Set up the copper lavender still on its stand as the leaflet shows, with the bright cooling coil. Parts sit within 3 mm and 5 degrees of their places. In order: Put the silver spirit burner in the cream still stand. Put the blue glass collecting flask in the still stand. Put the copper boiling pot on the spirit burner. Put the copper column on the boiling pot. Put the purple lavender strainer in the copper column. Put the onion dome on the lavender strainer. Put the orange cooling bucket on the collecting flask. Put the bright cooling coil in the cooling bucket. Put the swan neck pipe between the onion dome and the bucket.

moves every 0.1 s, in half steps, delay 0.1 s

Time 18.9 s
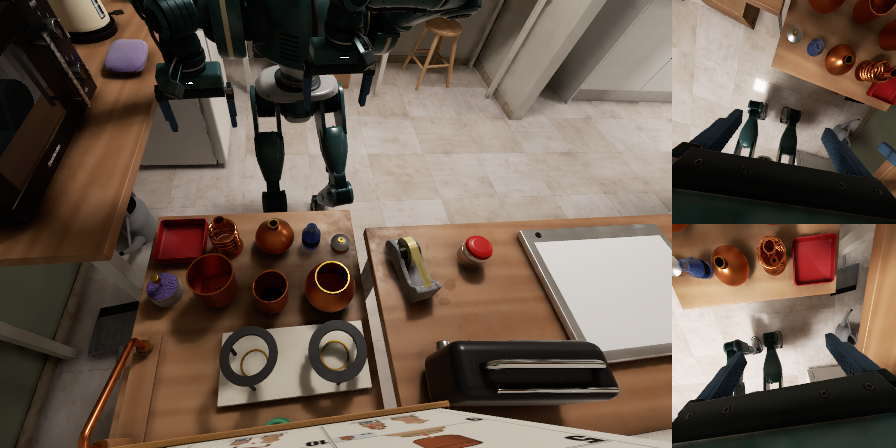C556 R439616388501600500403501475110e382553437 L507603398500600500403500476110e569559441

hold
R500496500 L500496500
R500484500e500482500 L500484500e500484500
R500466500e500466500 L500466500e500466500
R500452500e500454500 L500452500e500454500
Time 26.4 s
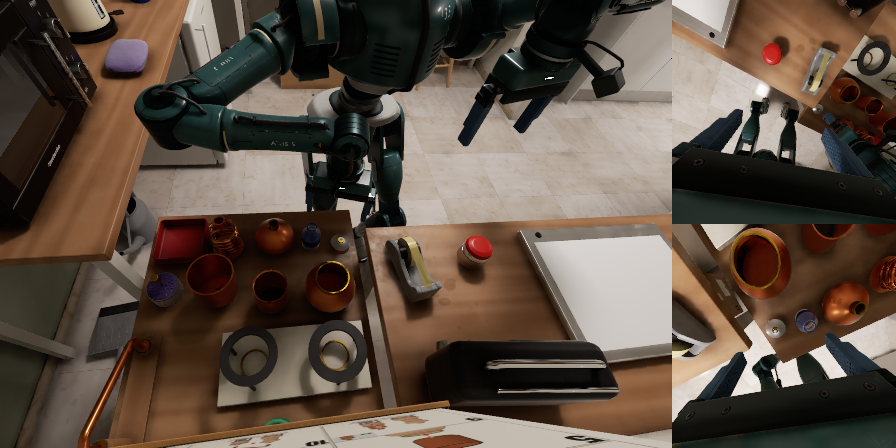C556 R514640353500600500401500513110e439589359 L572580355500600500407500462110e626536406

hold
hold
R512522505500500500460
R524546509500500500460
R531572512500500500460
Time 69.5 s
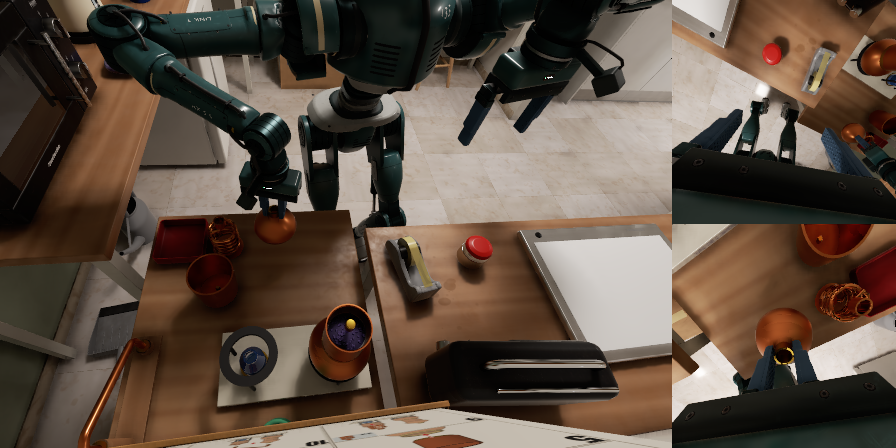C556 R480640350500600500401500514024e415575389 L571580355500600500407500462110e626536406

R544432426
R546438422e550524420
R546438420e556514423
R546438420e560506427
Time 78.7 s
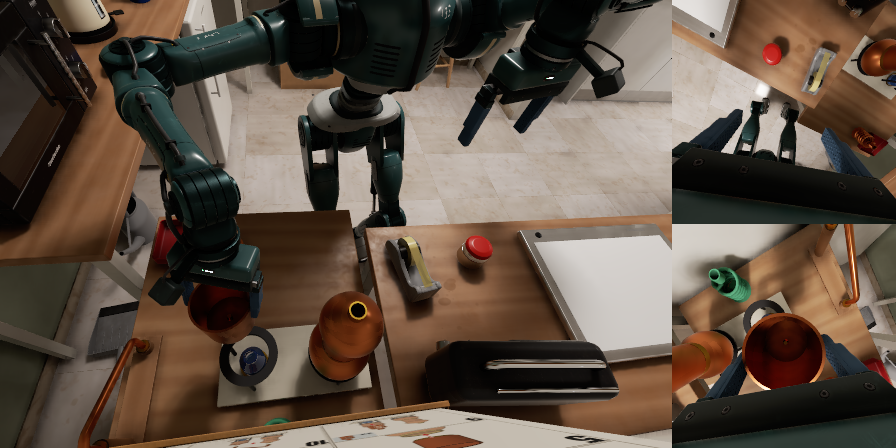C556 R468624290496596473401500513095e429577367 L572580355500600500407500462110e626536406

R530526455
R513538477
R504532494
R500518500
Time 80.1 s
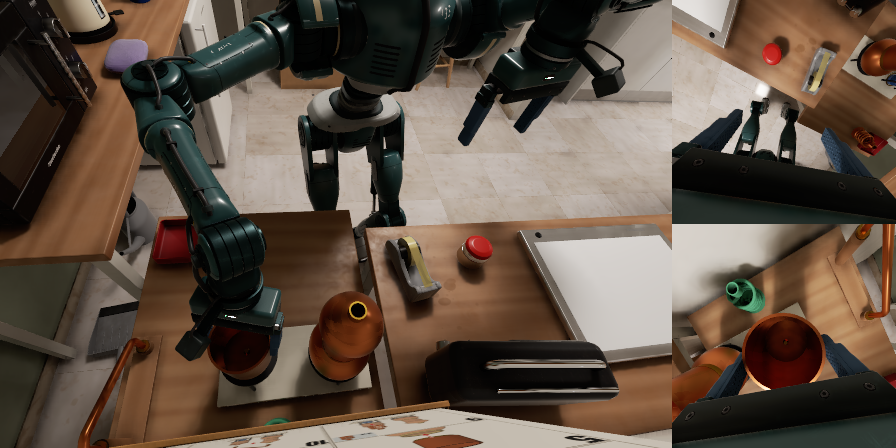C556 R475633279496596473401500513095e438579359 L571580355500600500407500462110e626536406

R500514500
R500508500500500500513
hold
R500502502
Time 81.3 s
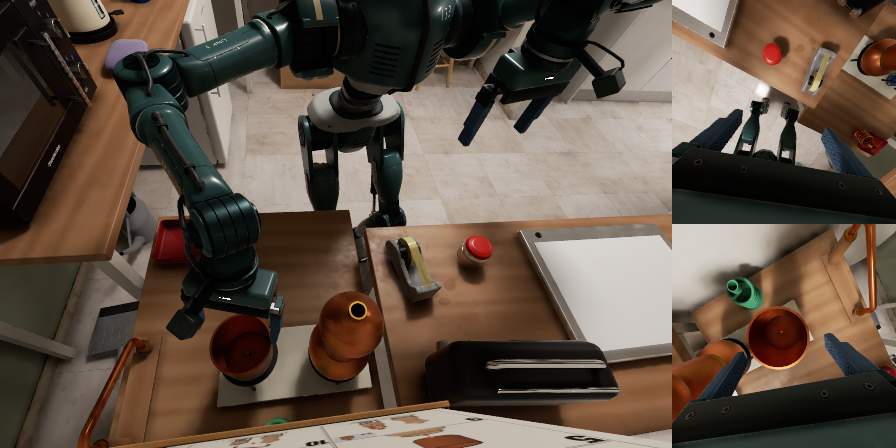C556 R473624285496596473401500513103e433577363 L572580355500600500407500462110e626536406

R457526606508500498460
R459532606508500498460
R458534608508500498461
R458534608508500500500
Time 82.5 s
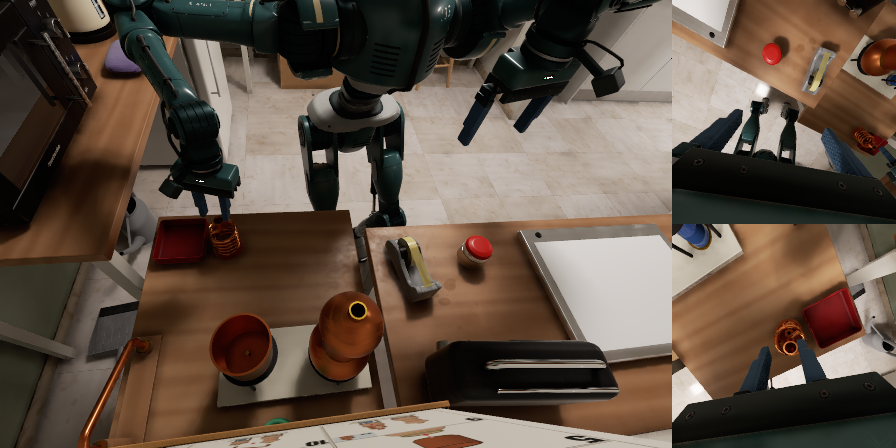C556 R448641347498599485401500513037e409576418 L571580355500600500407500462110e626536406

R498520504
R500512500
hold
hold
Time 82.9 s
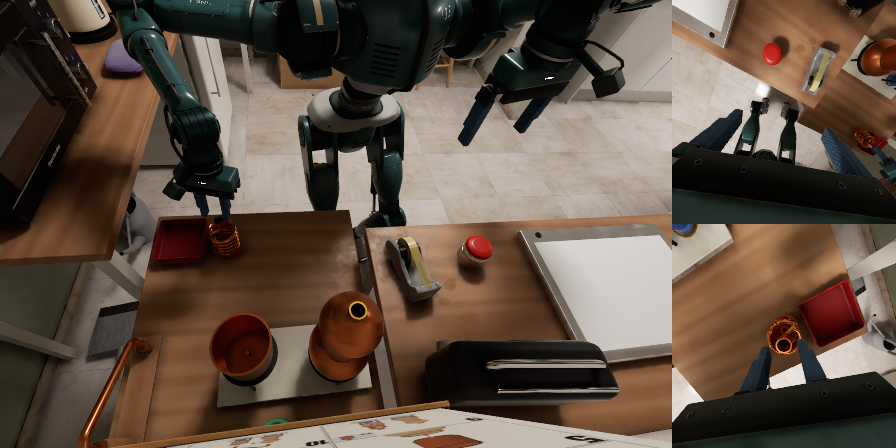C556 R447646349498599486401500513037e409575419 L571580355500600500407500462110e626536406

hold
R500508500
R502518500
R502528500
R500534500
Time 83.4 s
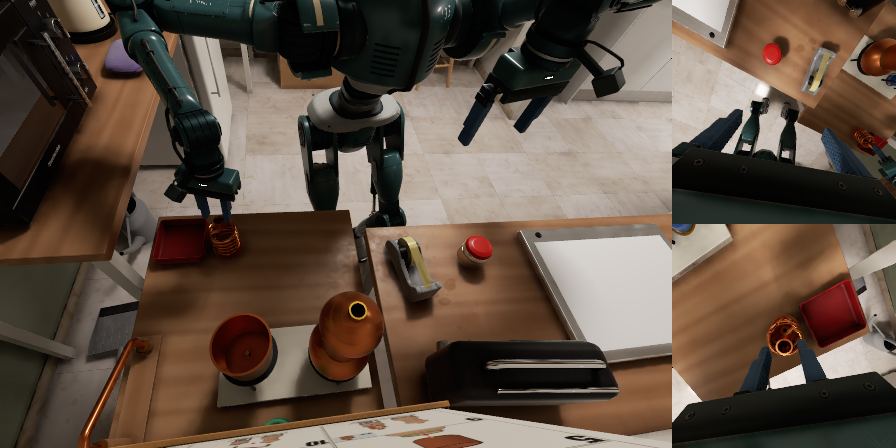C556 R448648349498599486401500513037e409575418 L571580355500600500407500462110e626536406

R500530500
R500524500
R500514500
R500508500
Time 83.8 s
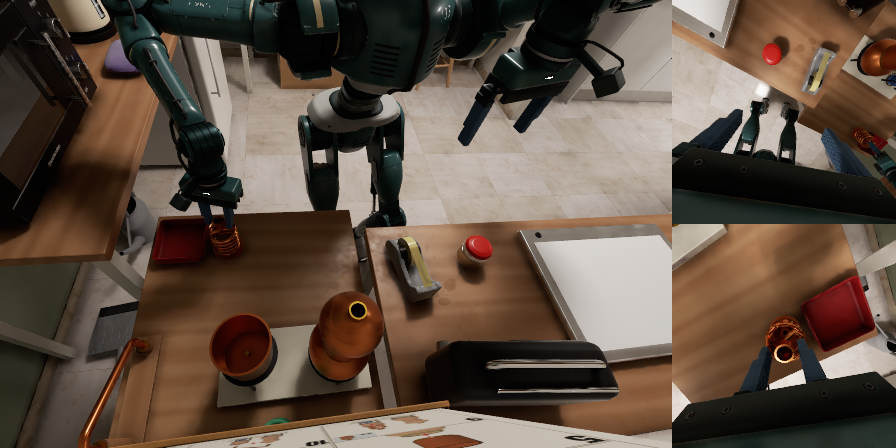C556 R448654349498599486401500513037e409575416 L571580355500600500407500462110e626536406

hold
hold
R500500500500500500479
hold
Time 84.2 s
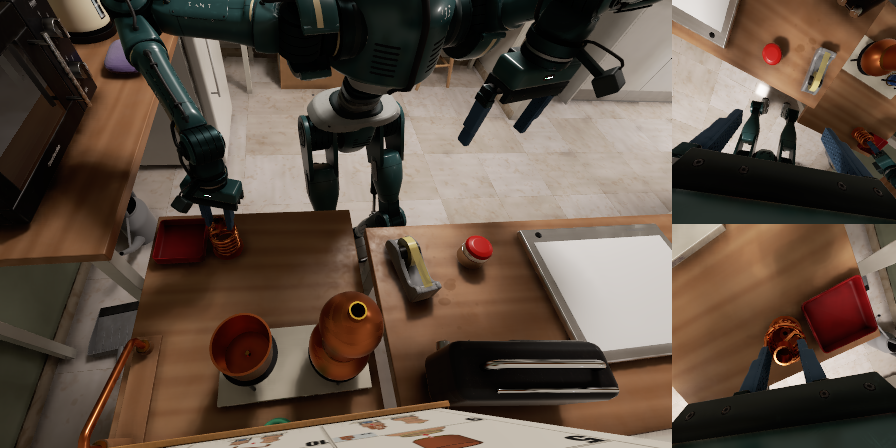C556 R448655349498599486401500513037e410575416 L571580355500600500407500462110e626536406

hold
hold
R500496500
R500476500e499508512
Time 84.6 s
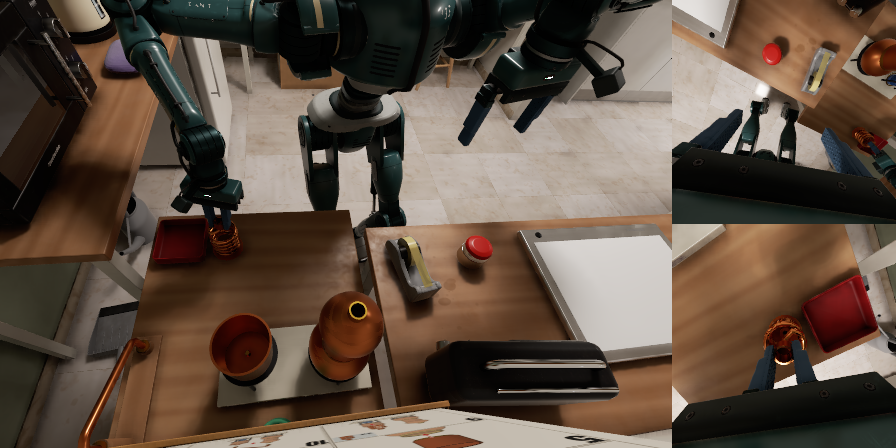C556 R448655349498599486401500513023e410575416 L571580355500600500407500462110e626536406

R500448500500500500490
R500418498
R500396498
R502388496e499508512
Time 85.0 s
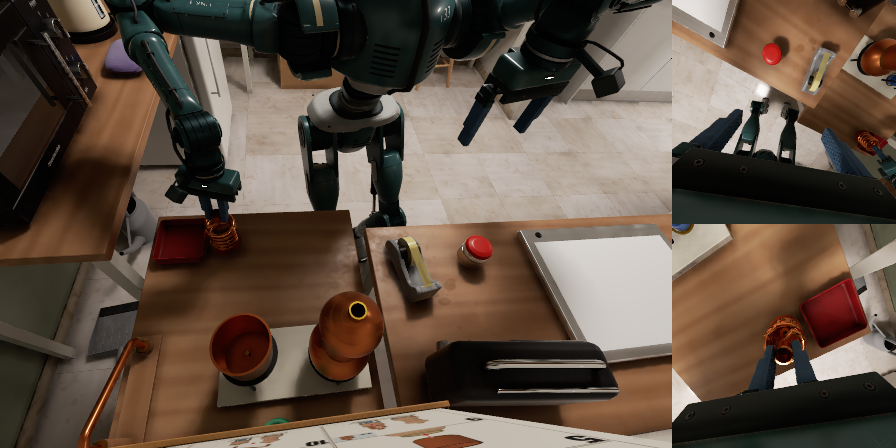C556 R448645349498599486401500513023e409576419 L571580355500600500407500462110e626536406

R505388490e499512488
R512394469e500506454 Le502504498
R521406445e506502418
R532430422
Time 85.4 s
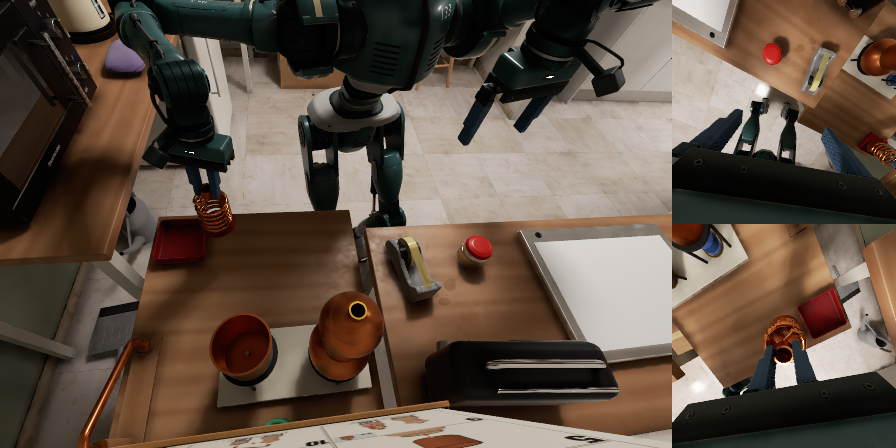C556 R449622347498599486401500513023e409577417 L571580356500600500407500462110e626536406

R537448404
R541462398
R541466394
R541468394
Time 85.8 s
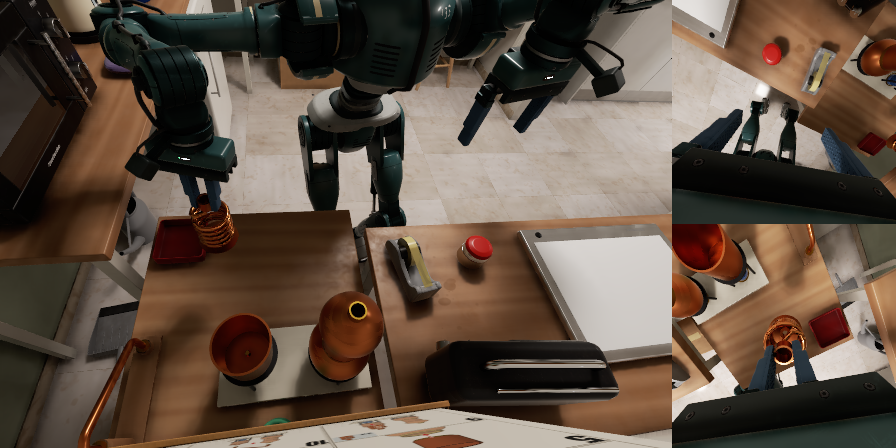C556 R456610328498599487401500513023e414576393 L571580355500600500407500462110e626536406

R541468396
R541468396498498500500
R541466396
R541466396e578480418
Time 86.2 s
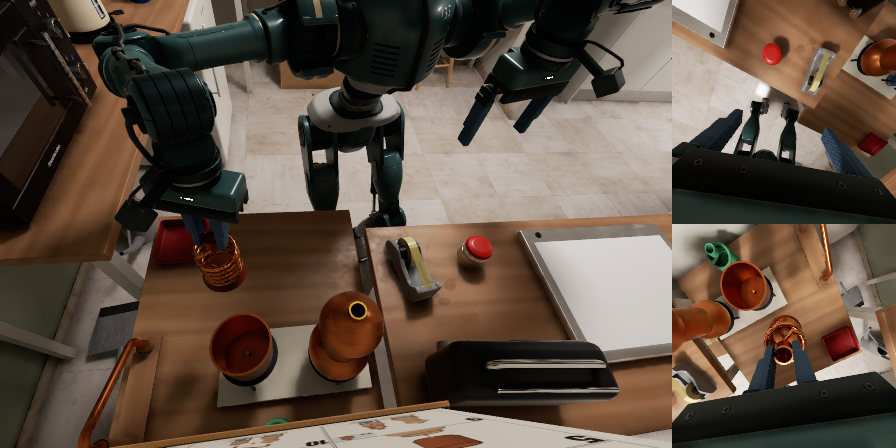C556 R464603306498599487401500512023e426575372 L571580355500600500407500462110e626536406

R539470398e586474422
R535480406e583476436
R530494421
R517508451
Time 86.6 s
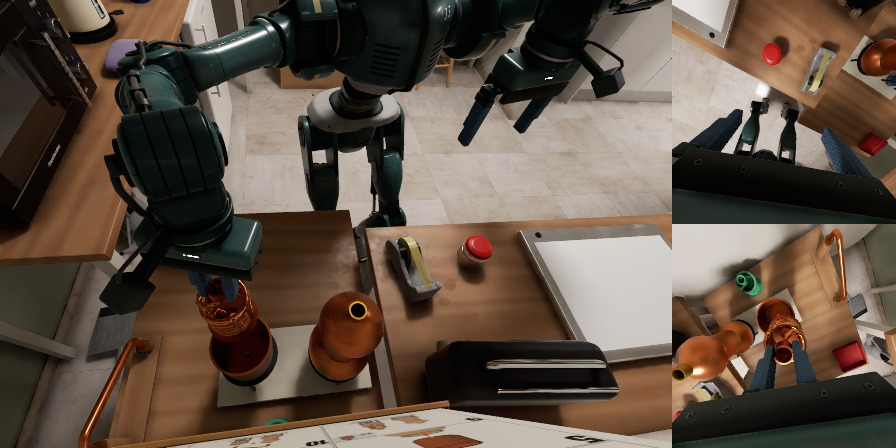C556 R473597286498599488401500512023e443571355 L572580355500600500407500462110e626536406

R505518480
R498518496
R498512500
hold
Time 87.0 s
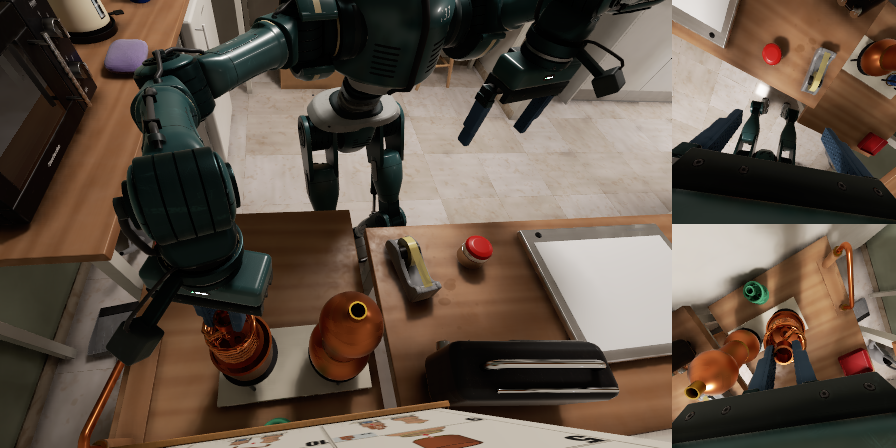C556 R475600279498599486401500512023e448571352 L571580355500600500407500462110e626536406

hold
hold
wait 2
R500504500500512500500
R500510502502524498500
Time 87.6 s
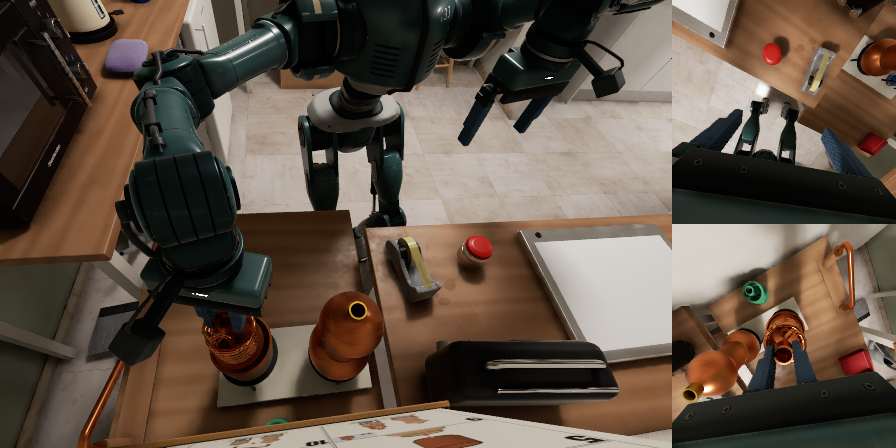C556 R475600279498599486401500512023e448571352 L571580355500600500407500462110e626536406

R502520502502520498500
R500530502
R500546500
R500558500
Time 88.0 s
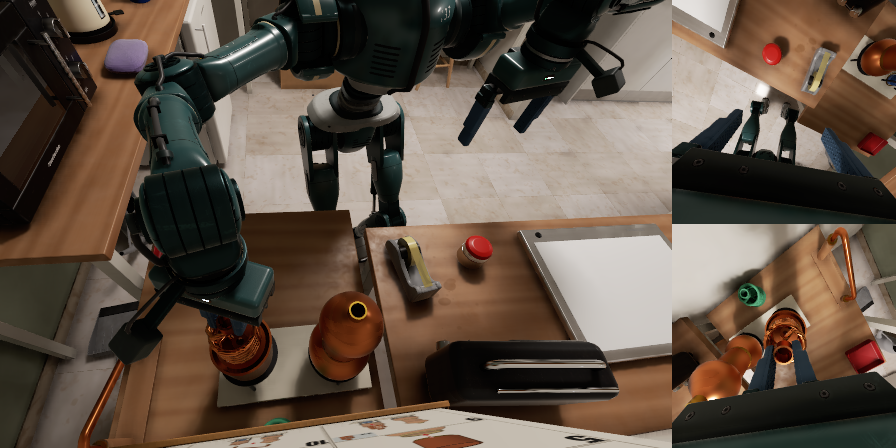C556 R475604280497599488403500524023e448573352 L572580355500600500407500462110e626536406

R500566502
R498564502
R498554502
R500542500
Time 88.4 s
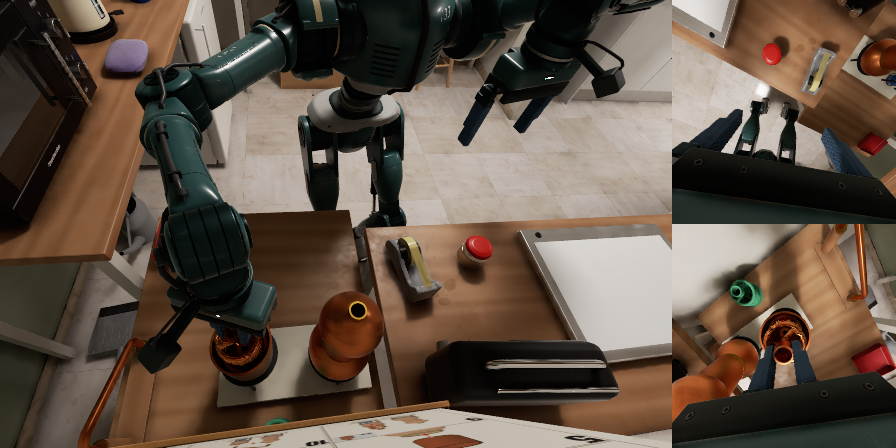C556 R475617280497599488403501524023e445578353 L571580355500600500407500462110e626536406

R500530500
R500522500e496500504
R500514500
R500508500500500500514
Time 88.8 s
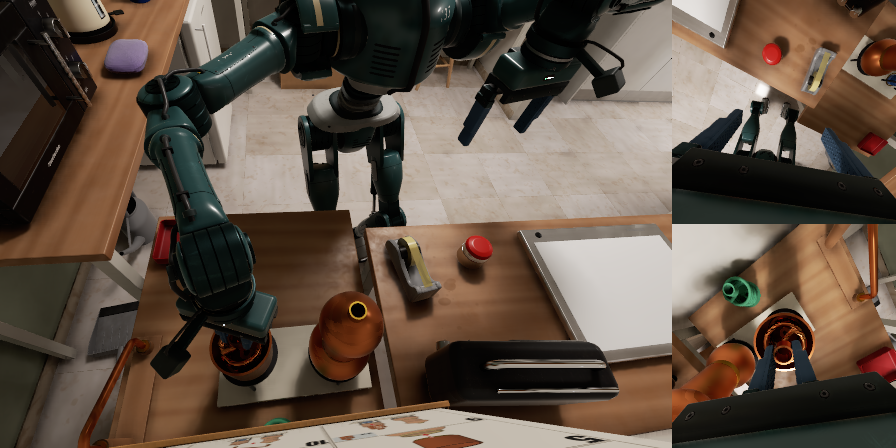C556 R475625280497599488403500524023e445580354 L571580355500600500407500462110e626536406

hold
hold
hold
R500496500
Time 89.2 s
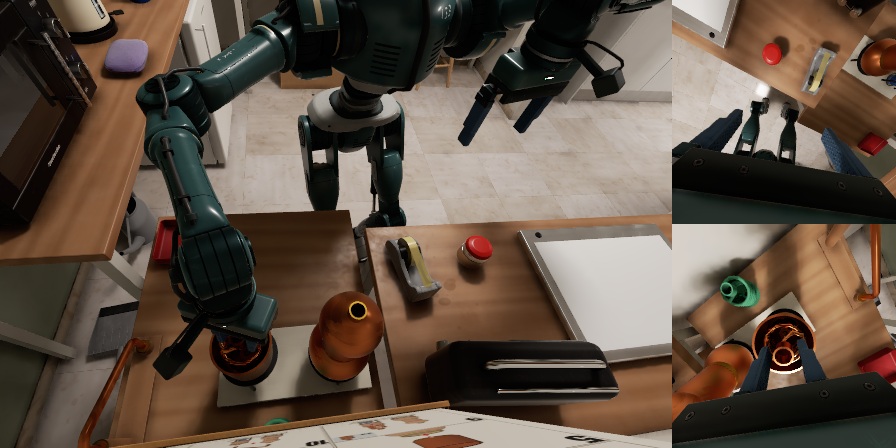C556 R475626280497599488403500524037e444580354 L571580355500600500407500462110e626536406

R500476500
R496456498498500500495
R476444493498498500500
R453448488496496500500
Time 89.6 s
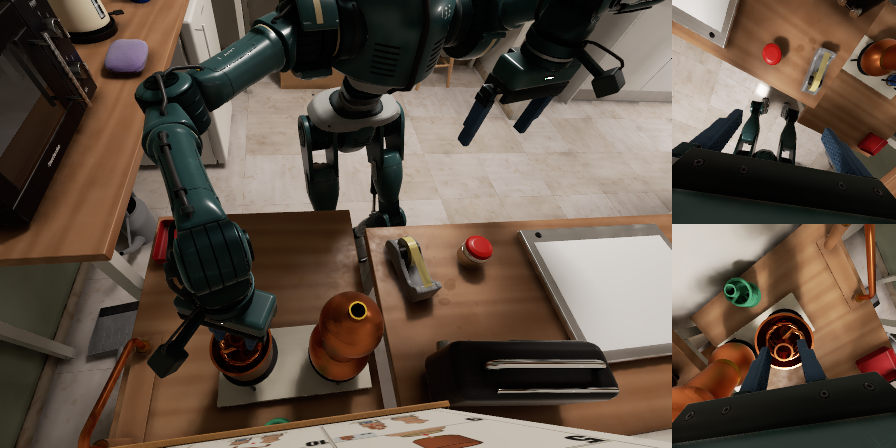C556 R475621279498599487403501524037e445579354 L571580355500600500407500462110e626536406

R437476483486490501500
R431508478476482503500
R419534476474480503500
R411544473476482501500
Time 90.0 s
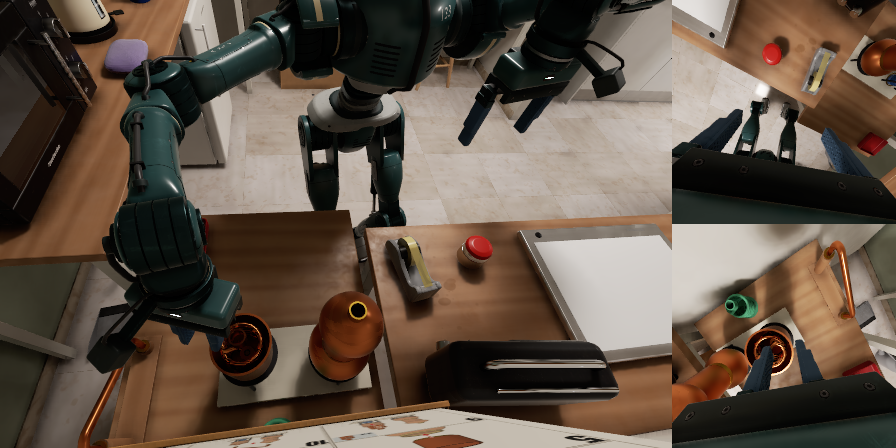C556 R463616276498597478401502516032e439578358 L572580355500600500407500462110e626536406

R407548473476482501500
R409548473476482501500
R407548473476482503500
R411546473476480503500
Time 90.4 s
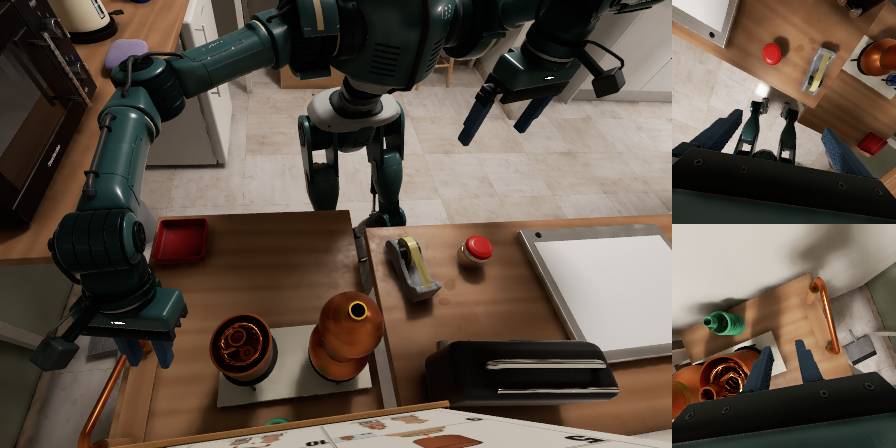C556 R444626270501592461400503503032e430581366 L571580355500600500407500462110e627536406

R423542476474480501500
R435538481474482501500
R445540485484488501500
R454542490
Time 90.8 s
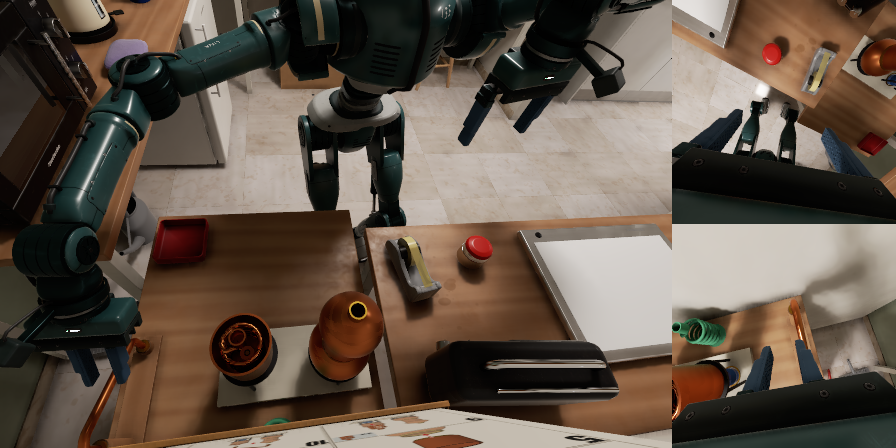C556 R428635265507584446401501488032e427584370 L571580355500600500407500462110e627536406

R474538493
R492528498
R498516500
R502510500
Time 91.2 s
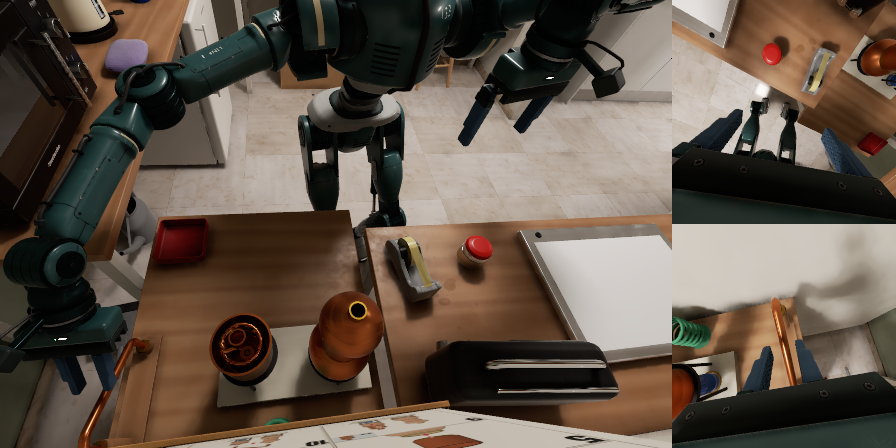C556 R421642264508582444401500486032e429587369 L571580355500600500407500462110e627536406

hold
hold
hold
R500504496500502500500e504494496
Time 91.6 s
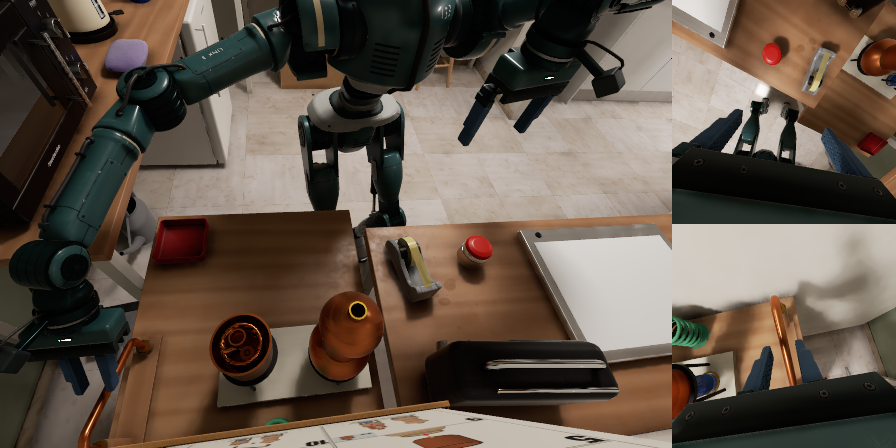C556 R421644264508582444401500486032e429588368 L571580355500600500407500462110e626536406

R502510492
R502520494
R500530498
R500534500
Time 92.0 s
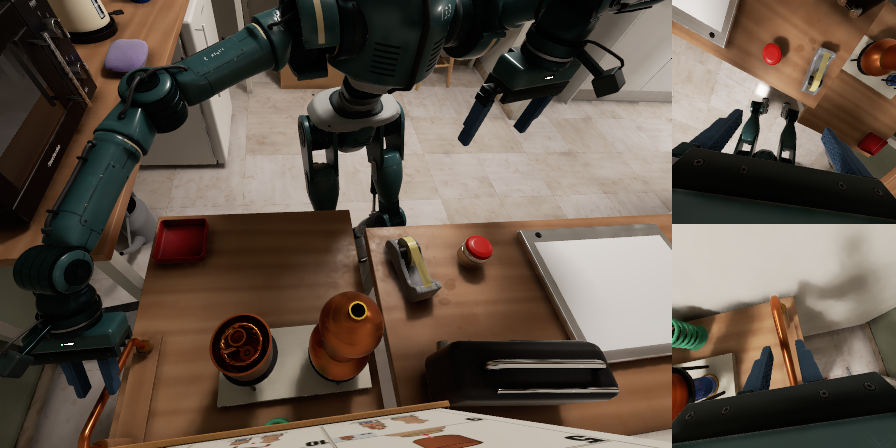C556 R422646263507582444401500487032e430588367 L572580355500600500407500462110e626536406

R500536500
R500532500
R498524500
R500514500
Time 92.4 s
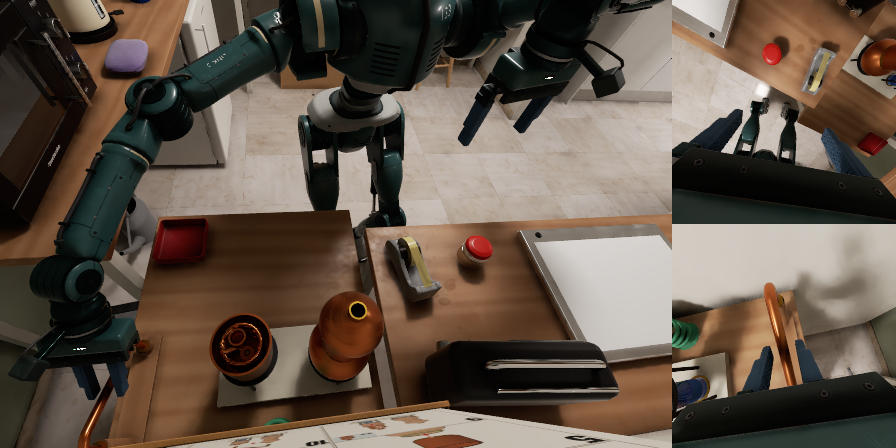C556 R422653263507582444401500487032e432591366 L571580355500600500407500462110e627536406

R500508500
hold
hold
R500500500500500500476
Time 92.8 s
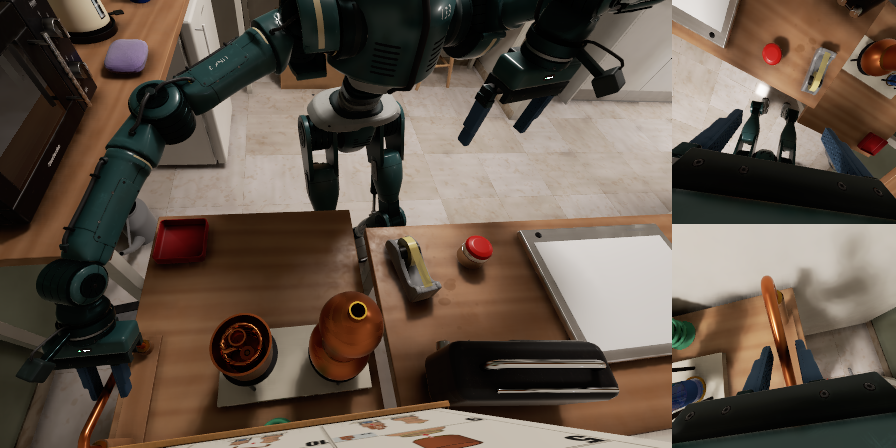C556 R422655263507582443401500487032e433592365 L571580355500600500407500462110e627536406

hold
hold
hold
hold
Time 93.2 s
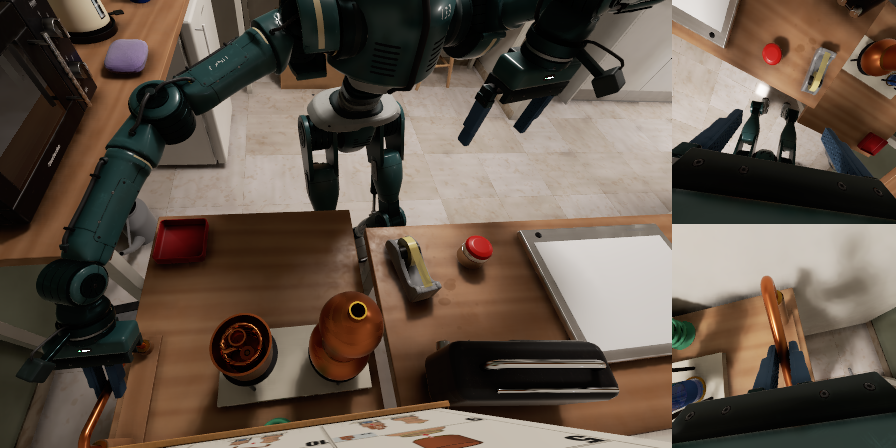C556 R422655263507582443401500487013e433592365 L571580355500600500407500462110e627536406

hold
R500496500
R500476502
R502450502
R518424503
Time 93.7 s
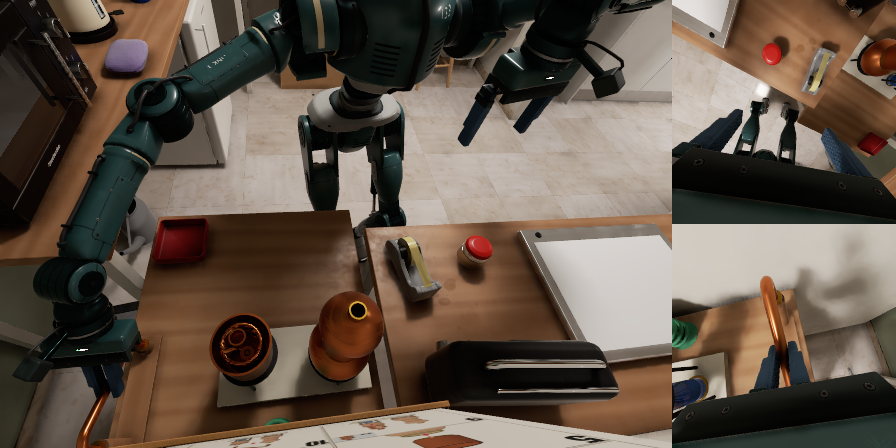C556 R422652263507582444401500487013e432591366 L571580355500600500407500462110e627536406

R538414506500498500500
R542430508500486500500
R538456508500472500500
R540470508500464498500
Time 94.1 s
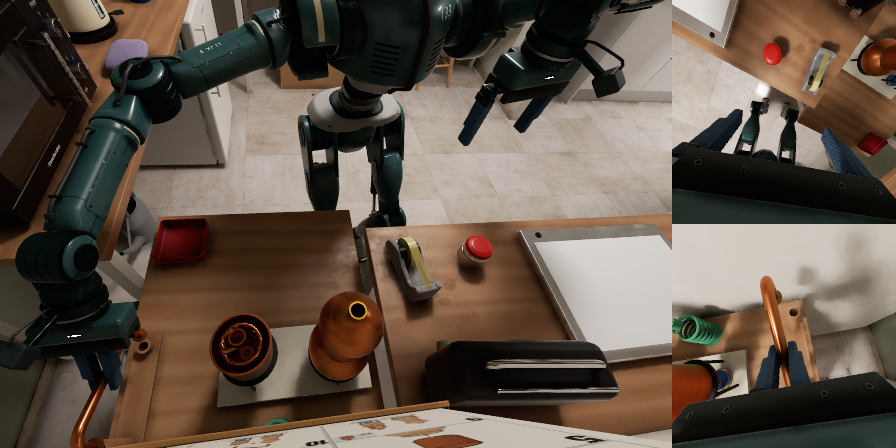C556 R429637264510582444402499481013e427585370 L572580355500600500407500462110e626536406

R546470508500462498500
R554462511500462500500
R563456513500462500500
R567454515500460500500
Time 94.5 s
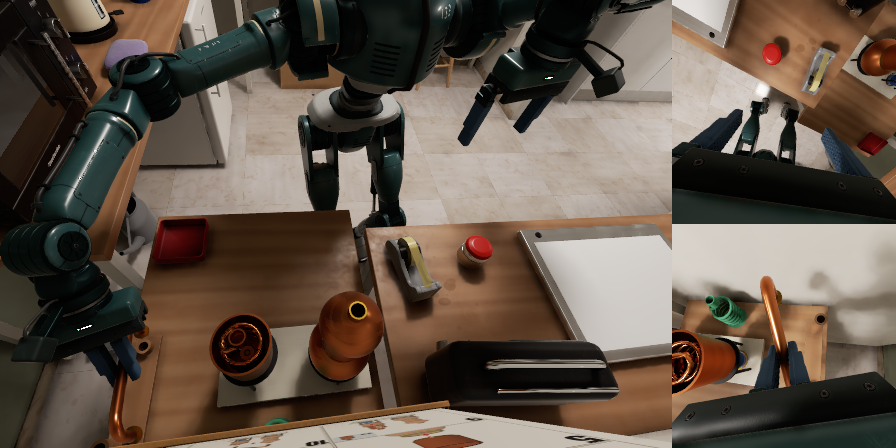C556 R439630266525582449411499455013e427584370 L571580355500600500407500462110e626536406

R567454515500460498500
R565454515500460498500e509486486
R565456515502462500500
R565454517500462500500
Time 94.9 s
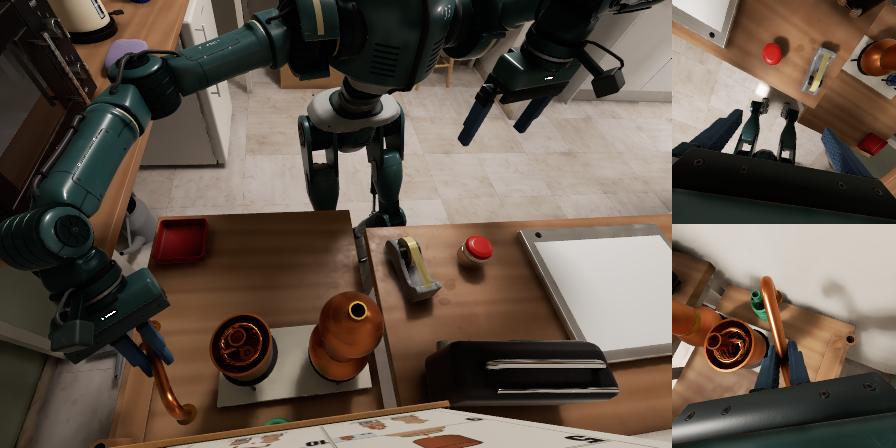C556 R453620270539582458427500431013e428582368 L571580355500600500407500462110e626536406

R565454517500462500500
R565454517500460500500
R565454515502460500500
R565456517502462500500
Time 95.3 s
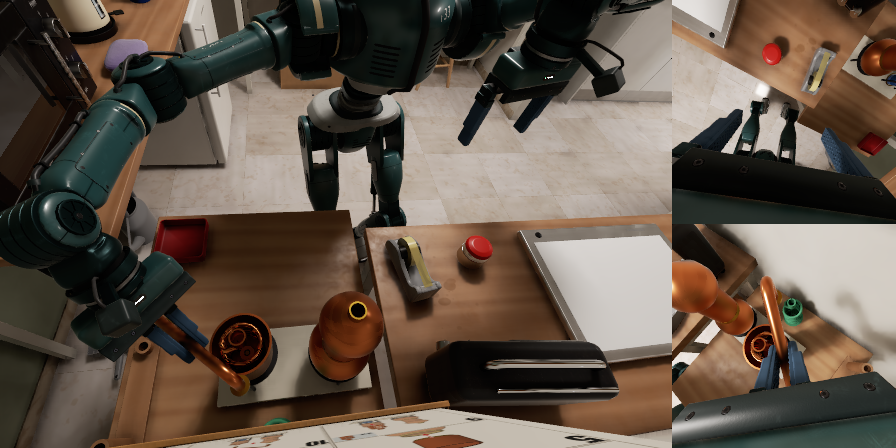C556 R466611273549582471450499414013e432580364 L571580355500600500407500462110e626536406

R563456517500462498500
R563454519500462498500
R563454517500460500500
R559458517500460500500
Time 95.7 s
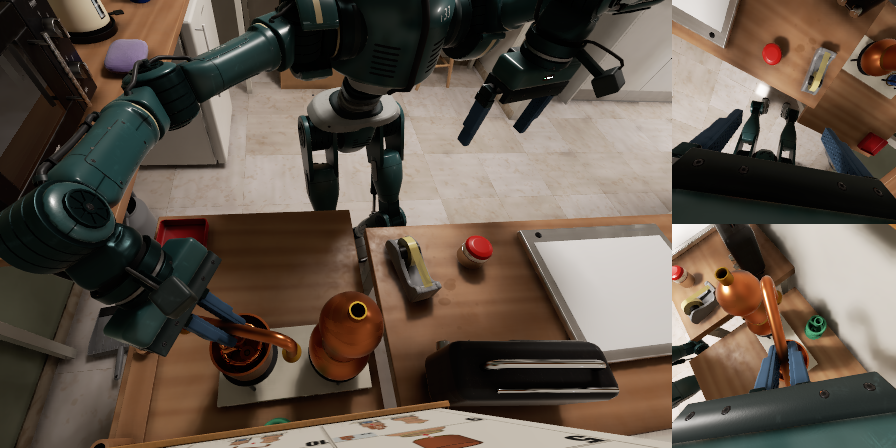C556 R480601277555582486476500403013e440578357 L571580355500600500407500462110e626536406

R551464515500462500500
R539474514502462500500
R531480512502464500500
R537482512500474500500
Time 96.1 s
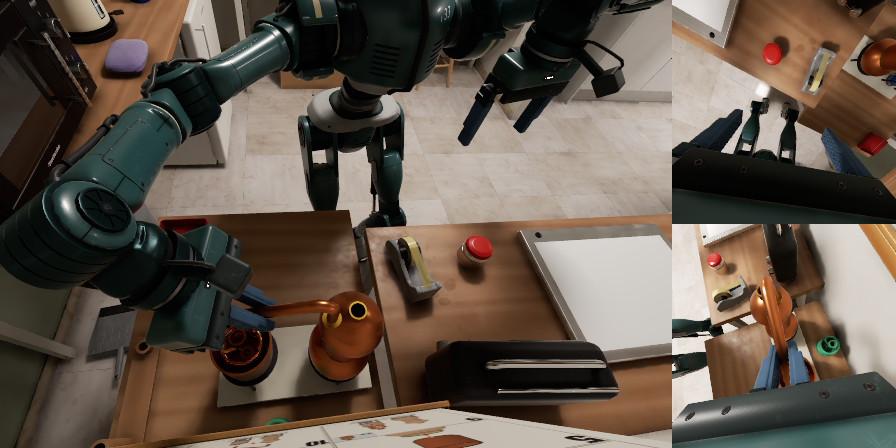C556 R490594280557582503504500400013e450574351 L571580355500600500407500462110e626536406

R546484510500488500500
R534498508500496500500
R514514503
R502518500
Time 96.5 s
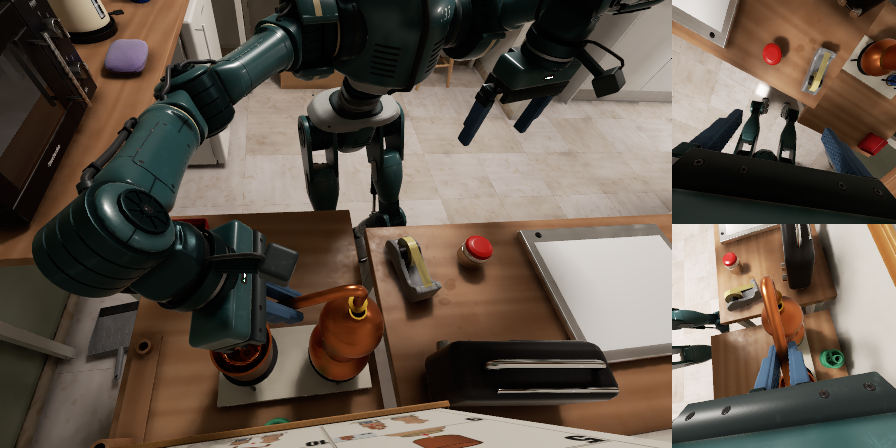C556 R497593282556582508513500401013e456572348 L572580355500600500407500462110e626536406

R498510500
R500504502
hold
R500500500
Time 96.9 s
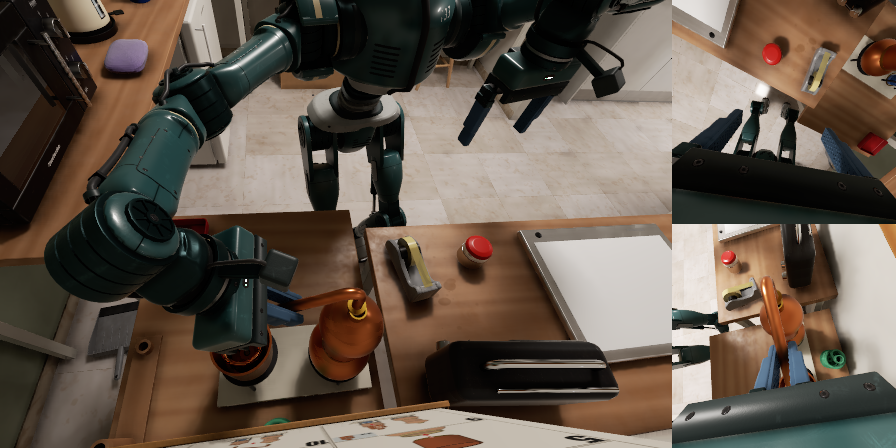C556 R497595282556582508513500401013e455574348 L571580355500600500407500462110e626536406

hold
R500500500
R506504502e494496504
R510510505498500500500
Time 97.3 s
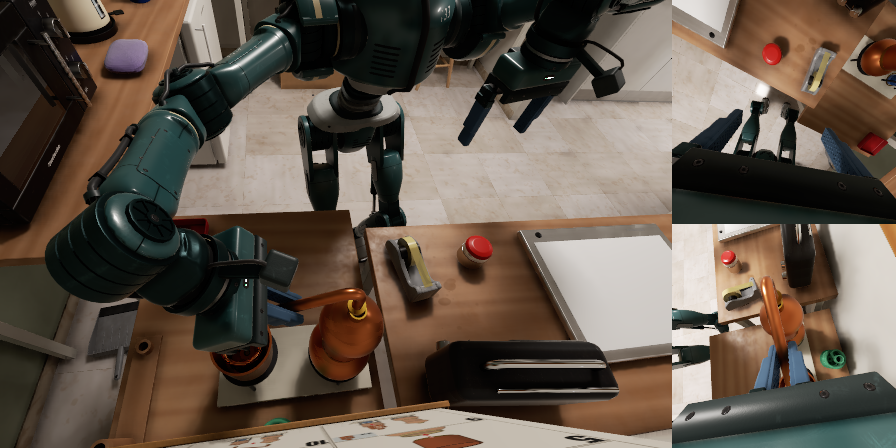C556 R497595282556582508513500401013e455574348 L571580355500600500407500462110e626536406

R508516504
R502520502
R500520500
R500520500
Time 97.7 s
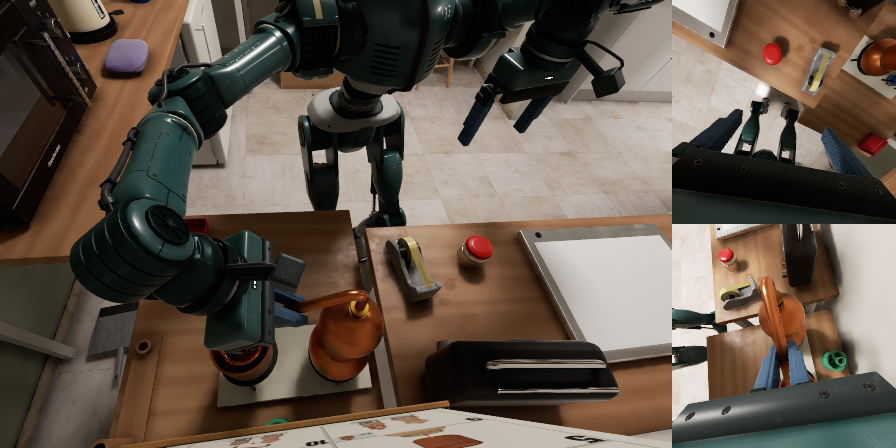C556 R498598283556582507513499401013e452575349 L571580355500600500407500462110e626536406

R500514500
R500508500
hold
hold
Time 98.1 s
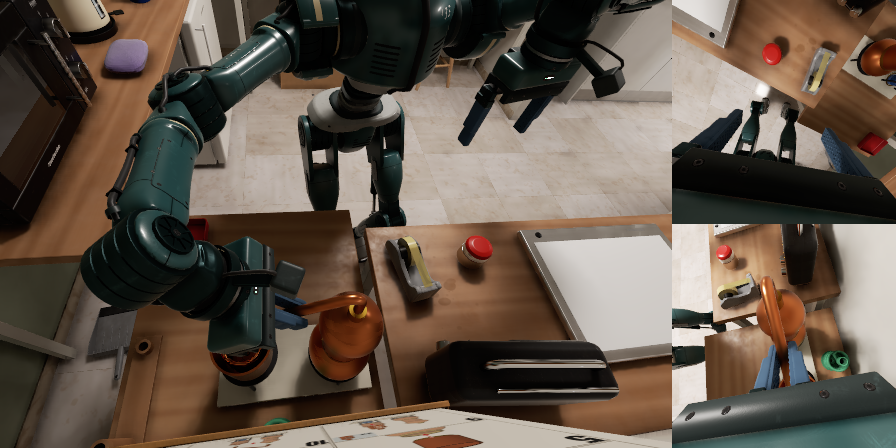C556 R498601283556582507513499401013e452577350 L571580355500600500407500462110e626536406

R500502500500500500513
R498500500
hold
hold
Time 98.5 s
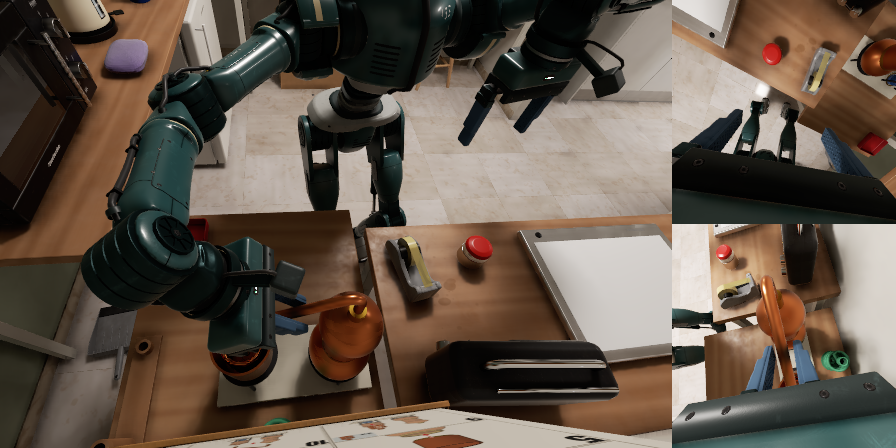C556 R498601283556582507513499401026e452577350 L571580355500600500407500462110e626536406

R500496500
R500480500
R502458504
R501440520
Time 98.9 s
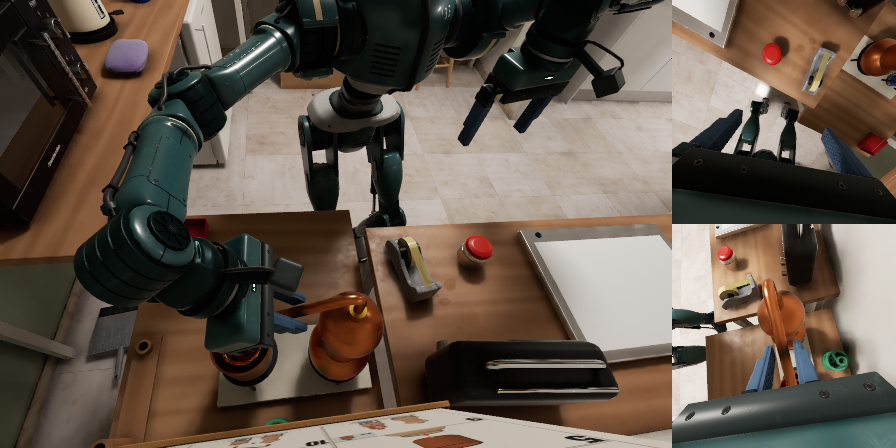C556 R498598283557582507513499401026e452576350 L571580355500600500407500462110e626536406

R498434542500500500540
R494448570500500500540
R493470590500500500540
R493488598500500500534e421512558
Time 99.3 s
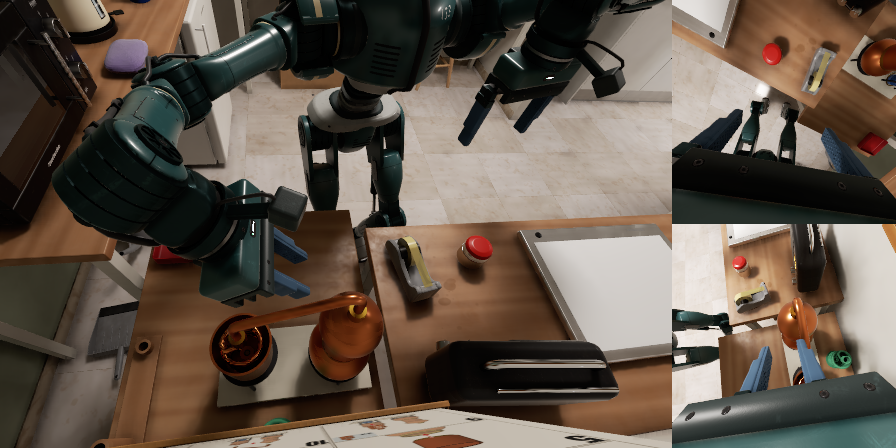C556 R498587294556582506513499401040e446574353 L572580355500600500407500462110e626536406

R495496596e429506558
R498500582
R499500564
R498500544
